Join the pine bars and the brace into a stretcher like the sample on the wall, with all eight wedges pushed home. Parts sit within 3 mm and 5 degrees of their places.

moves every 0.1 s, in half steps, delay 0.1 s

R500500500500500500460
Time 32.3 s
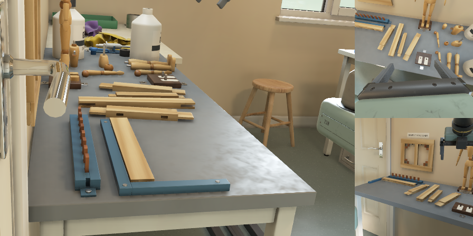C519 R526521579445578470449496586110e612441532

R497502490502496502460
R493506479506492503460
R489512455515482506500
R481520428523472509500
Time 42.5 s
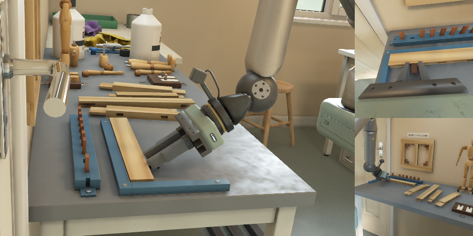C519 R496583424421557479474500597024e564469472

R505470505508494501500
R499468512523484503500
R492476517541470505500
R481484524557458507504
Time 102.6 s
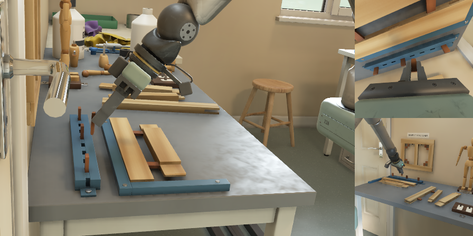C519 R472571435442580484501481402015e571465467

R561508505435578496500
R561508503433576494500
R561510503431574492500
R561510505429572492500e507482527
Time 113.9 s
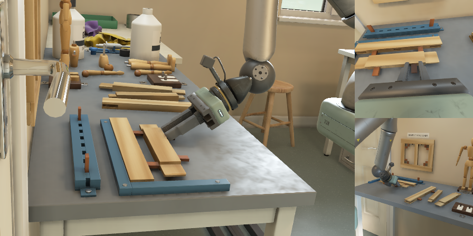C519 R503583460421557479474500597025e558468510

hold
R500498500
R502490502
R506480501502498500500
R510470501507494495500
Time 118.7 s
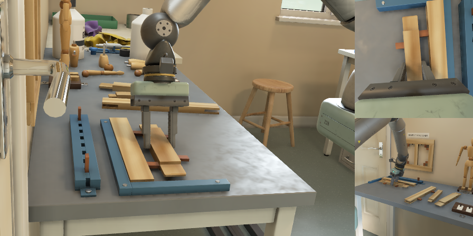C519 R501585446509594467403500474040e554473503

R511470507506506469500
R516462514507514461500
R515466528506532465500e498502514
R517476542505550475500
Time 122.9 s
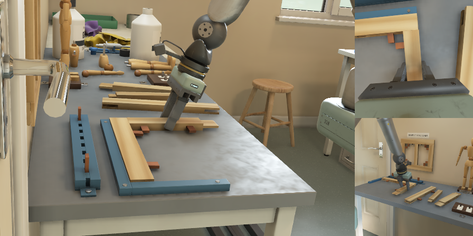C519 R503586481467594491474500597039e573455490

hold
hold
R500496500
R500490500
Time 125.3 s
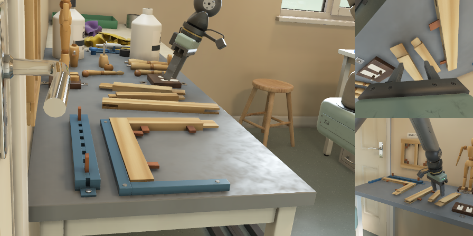C519 R503573548464593499481491402055e589455546

R490526531514466500500
R491522513506486501500
R494516503502496500500
hold
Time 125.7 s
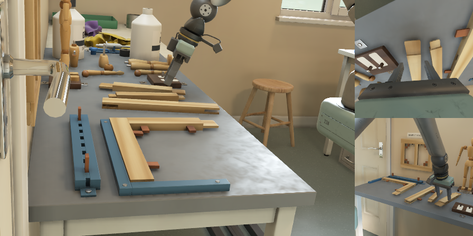C519 R501578554464593499502500400055e588461553

hold
hold
hold
R498506500
R494514501
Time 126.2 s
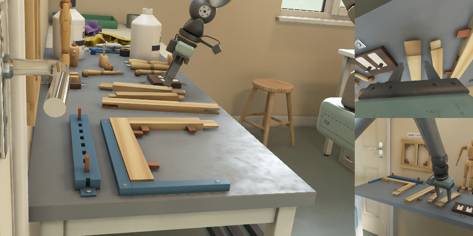C519 R501579554464593499503500400055e587461553

R490522499
R490528499
R492524499
R494516499
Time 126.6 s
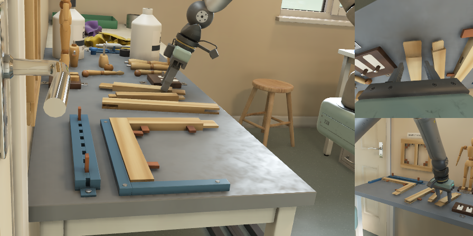C519 R499582554464593499503500400055e583464554

R498508500
hold
R500500500
R500500500500500500460
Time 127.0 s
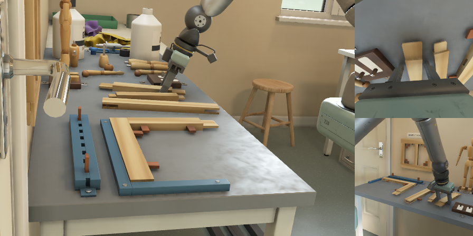C519 R498586554464593499502500400055e582465554

R500500500500500500460
R500500500500500500460
R500500500500500500490
R500500500500500500490
R500500500500500500490
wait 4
R500490500
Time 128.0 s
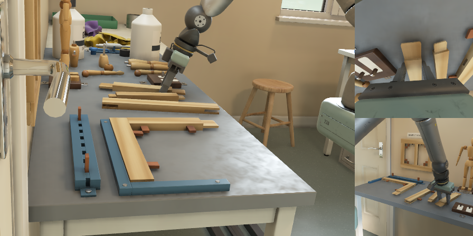C519 R498586554464593499502500400039e582465554

R500476498e516492502
R501460494e524482499
R504450485e529472489
R514454462500498502500e525466475
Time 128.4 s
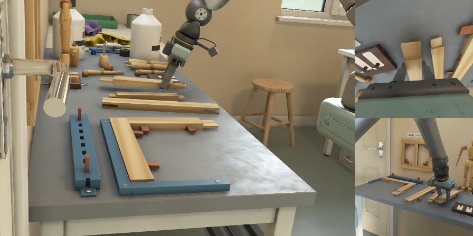C519 R498579553464593499502500400039e585463554

R523466437500496500500
R532480412500496500500
R538494393500494500500
R541500386500494500500
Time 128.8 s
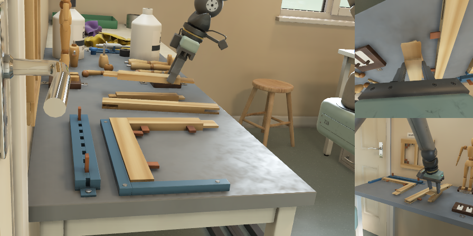C519 R504573537464593498505500400039e589455545

R541500388500494500500
R541500386500494500500
R541500386498494498500
R539500387498494498500
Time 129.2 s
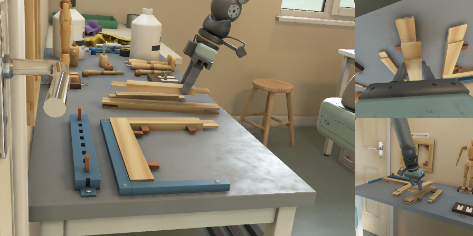C519 R512573515464593497509501400039e589447526

R539500389500494500500
R541500386500492500500
R541498384500492500500e515490426
R541500386500494500500e516494428
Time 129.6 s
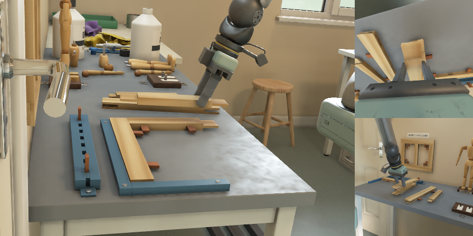C519 R521573490464593495514500401039e591443508

R541500384500494500500
R543500386500494500500
R543500386500494500500
R541500384498492500500
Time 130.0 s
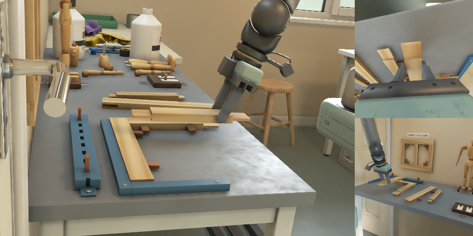C519 R530573465465593494518501402039e595442492

R541500384498492500500
R541500386500494500500
R540502391500494500500e499512454
R532514410498494500500e493516457
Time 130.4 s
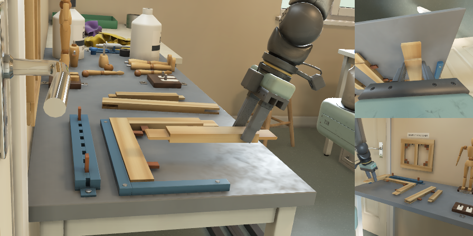C519 R540573437465593492524501403039e598444479

R524524433498496500500
R515536460
R506542481500498500500
R501534494
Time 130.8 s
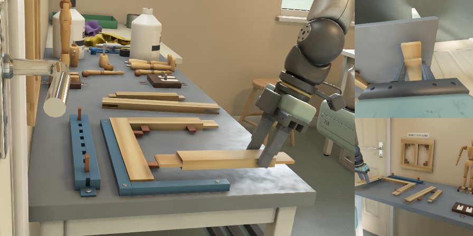C519 R545580424465593490526500403039e596448469

R502522500
hold
hold
hold
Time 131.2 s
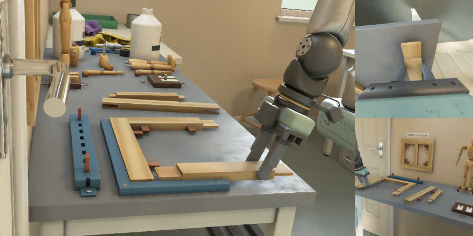C519 R545584424465593490527500404039e595451463

R500500500
hold
R498504500
R498506498
R496508496
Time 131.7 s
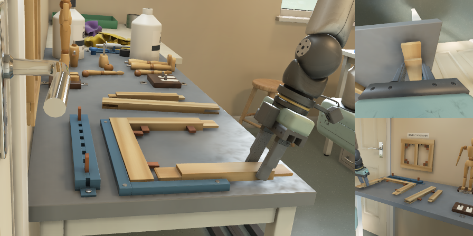C519 R545584424466593490526500404039e595451463

R494508497
R485504496
R479500492
R471502491
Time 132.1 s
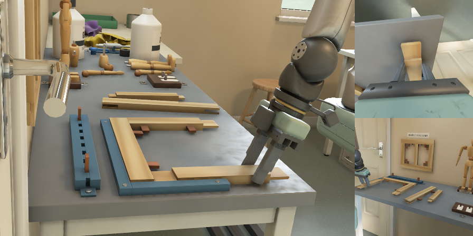C519 R543586423465593490526500404039e594452462

R465500490
R465500490
R471500491
R481500494
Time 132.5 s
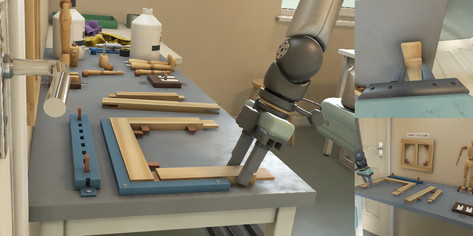C519 R536586421466593491526500404039e588454463

R487500495
hold
hold
R498500498500500500512
hold
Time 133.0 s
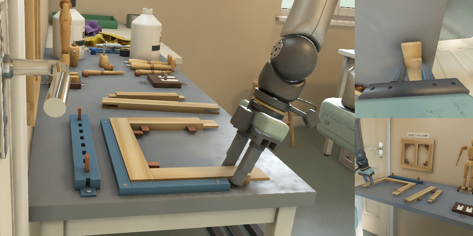C519 R534586420466593491526500403039e586455464

hold
hold
hold
R500494500
R498484500
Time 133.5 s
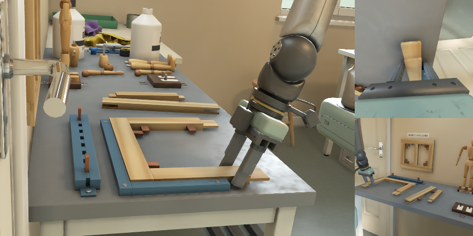C519 R533586420466593491526500403051e586455464

R498468500
R492458499500500502500
R469460494498500504500
R442468489497500506476
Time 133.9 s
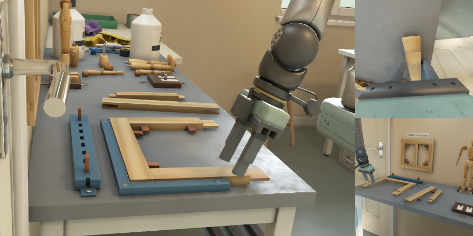C519 R532579420465593491526500403051e587453468

R414480484497500510500
R391486479498500514500e457530493
R376490476496500517500
R375492478496500517500
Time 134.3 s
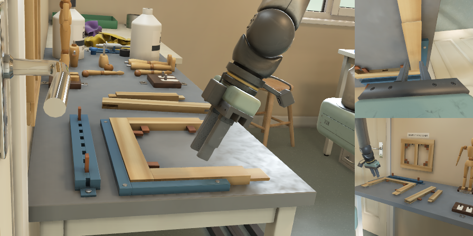C519 R514574416458590489526500403027e581456469

R376494476496500517500
R383496478496500515500
R403506481495500513500
R424518485497500508500
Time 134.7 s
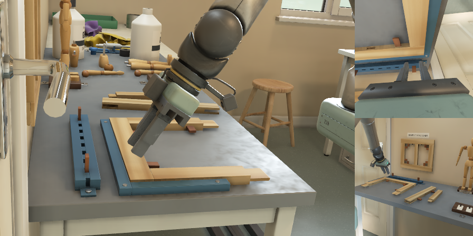C519 R490573412449585487526500403027e570466467

R448528488
R467532492
R481524492
R489516495500500502500
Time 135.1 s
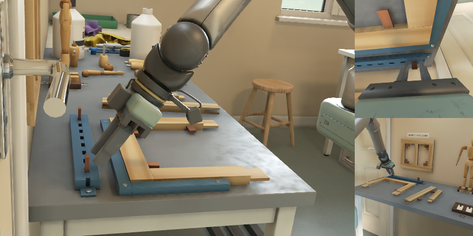C519 R475578409446583486526500403027e562476464

R496508498
R500502500500500500472
hold
hold
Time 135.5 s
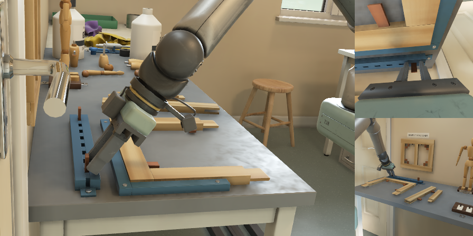C519 R473580408445582486526500403026e561478463

hold
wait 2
R500494500
R500488500
R500478500
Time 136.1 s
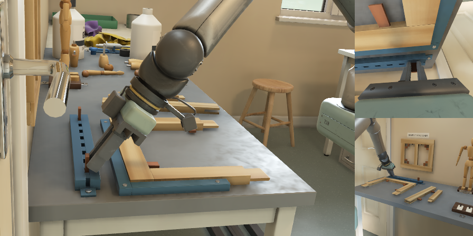C519 R473580408445582486526500403015e561477463

R500468500498500500500
R504464502494504497500
R511470507489510491500
R522480516475520477500e485484560
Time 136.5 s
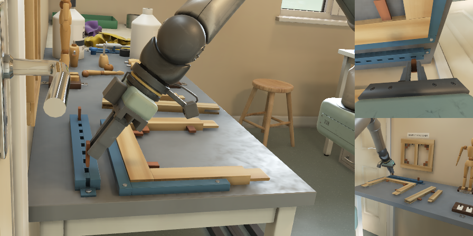C519 R474574409446582485524498403015e562474466

R535494524459534462500e474488586
R544504531450546452500e468496600
R552510532449552442500
R554512534450556433500
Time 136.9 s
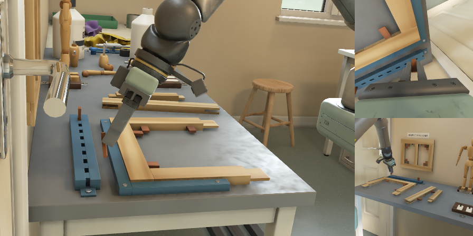C519 R481572413462588473496469405015e558471482

R556510534453558427500
R556512534459556424500
R554514534465554422500
R552518528473552423500
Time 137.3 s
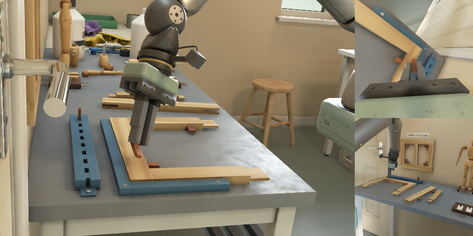C519 R493574421493587452439458433015e552476504

R545522521482548430500
R533526506489538445500e481538528
R522530495496528462500
R511524493500516480500
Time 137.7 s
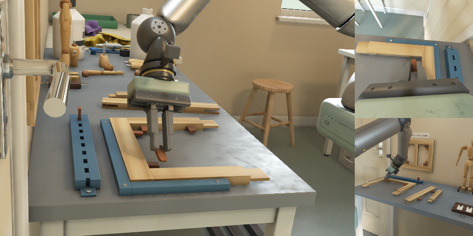C519 R503578425515576437406490466015e547484516

R503514494501508492500
R500506496
hold
R500500500
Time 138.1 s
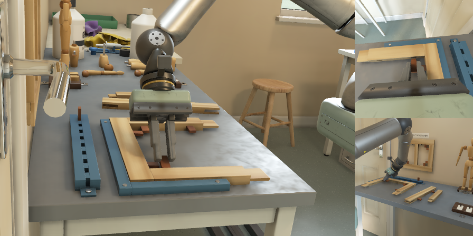C519 R504582424517575436403500474015e546487515

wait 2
R502500498
R502500496
R503502492494500497500
R503504490485500496500
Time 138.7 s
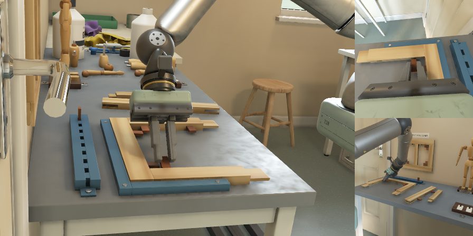C519 R504582423517574436403500474015e546487515

R501504492479500494500
R501504492475500493500
R503504488477500493500
R504504485481500496500
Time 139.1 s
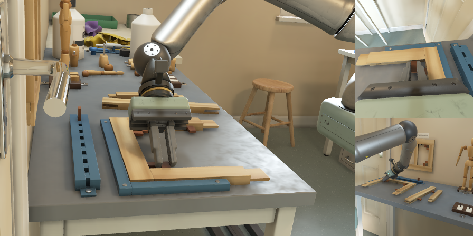C519 R505583421521562425404500474015e543496521

R505502487490500499500
R503500492496500498500
hold
R502500496
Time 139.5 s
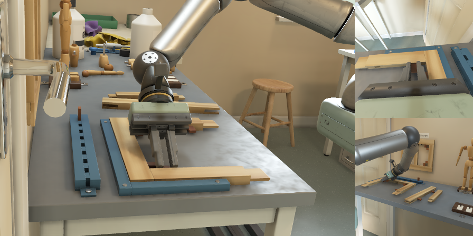C519 R505583419522557421404500474015e541502524

hold
hold
R502500496500500500510
R502500496500500500509
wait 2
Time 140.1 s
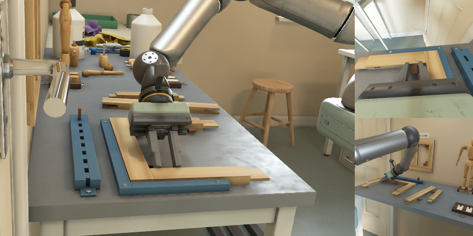C519 R505583418522557421404500474024e541502524

R500498502
R498492504
R495480509500500504500
R492470517503498508500
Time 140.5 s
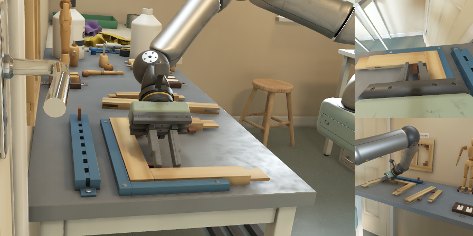C519 R506583418522557421404500474024e542501524

R481468530507492521500
R467474544511484541500
R452482558517476558504e523454511
R443488567525468572500
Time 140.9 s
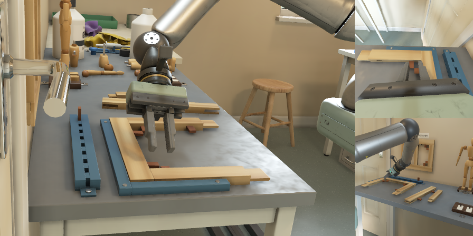C519 R501576425516564425407484467024e545493526

R440492572529464575500
R440494572533460575500
R436496576539458572500
R438494574542458568500
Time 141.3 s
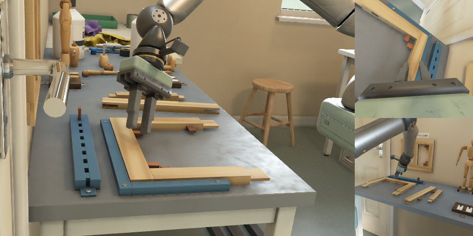C519 R490574438496579439434452442028e551482526

R438494572546456563500
R438494574551454560500
R438494572553456556500
R441496567554460550500e514472444
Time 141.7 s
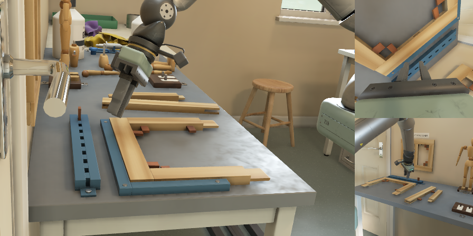C519 R474573457466587465491460409028e557472520

R444506555547466541500e505484439
R452516536536476528500e495498438
R462524519522488516500
R472532505509496507500
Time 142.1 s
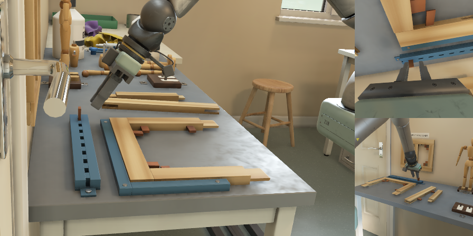C519 R462574469447583483524495403028e558469509

R478530499
R485522496
R492510499
hold
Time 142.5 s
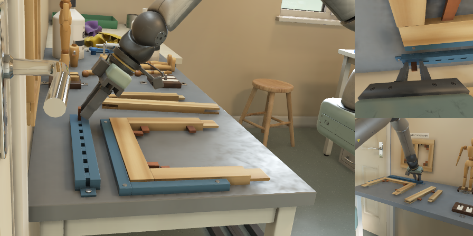C519 R457580469445582485526500403028e554473504

R500502500500500500472
hold
hold
hold
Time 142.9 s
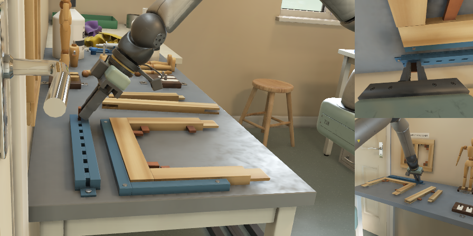C519 R457580469445582485526500403015e553474504

hold
hold
R500494500
R500488500
R500478500
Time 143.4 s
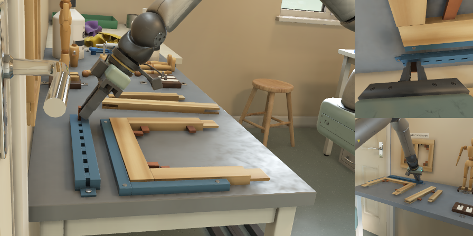C519 R457579469445582485526500403015e553473504

R502470498
R507464495496502496500
R517468492491506491500
R538480483478514482500
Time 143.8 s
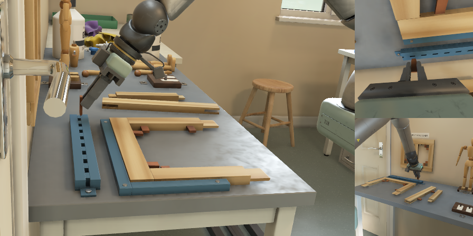C519 R458573469446582484525497403015e556471507

R561492471464524472500
R580502462457530463500
R593508455452534453500
R597512452452538447500
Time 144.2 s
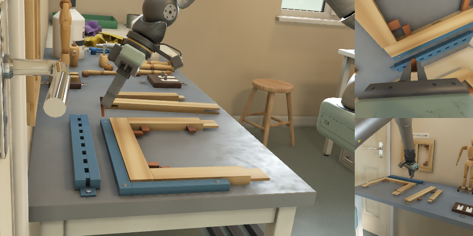C519 R473572462461587470502468405015e558469517

R599512452453538445500
R601512452457536443500e497530563
R599510452459536438500
R599512452462536436500
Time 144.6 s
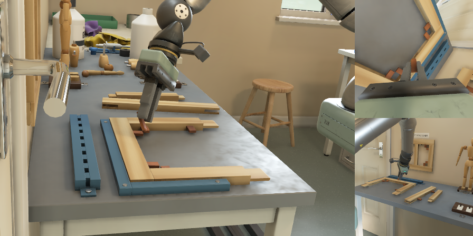C519 R495574451486584448458447426015e559473530

R599512452466534434500
R599512452470532431500
R595514453474530431500
R583520456480528436500
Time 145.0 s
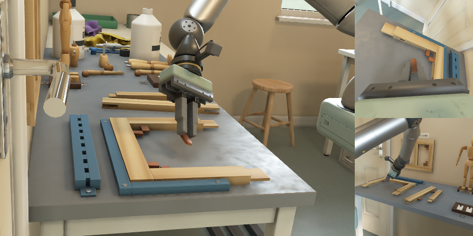C519 R516576441509570429419464454015e557481539

R568526462487524443500
R545528471495518456500e478546505
R523528477499514472500e481534496
R510518485500510486500e489514493
